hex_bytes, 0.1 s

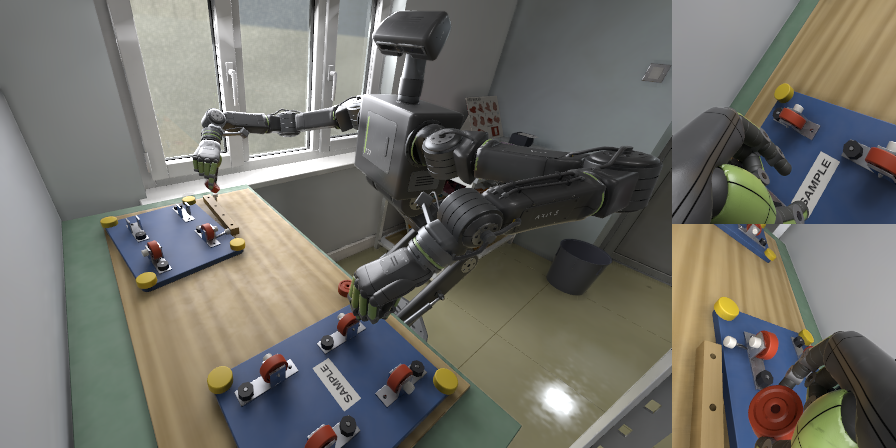R -366 434 904, -5 96 -26, 19 -25 -95, 27, tips 15 17 124, 15 74 125, 7 45 63, -10 42 56, -22 42 51. L 92 389 358, 0 100 0, 99 0 14, 14, tips 15 -26 124, 15 -67 125, 6 -44 74, -9 -40 66, -21 -39 59. Base. Camera 565, 4 52 85, 100 -8 0

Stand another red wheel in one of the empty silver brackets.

79E80D81D7EF748743DF1800800800800800800800800800800800800800800800800800800800800800DA4800800800800800800800800800800800800800800800800800800
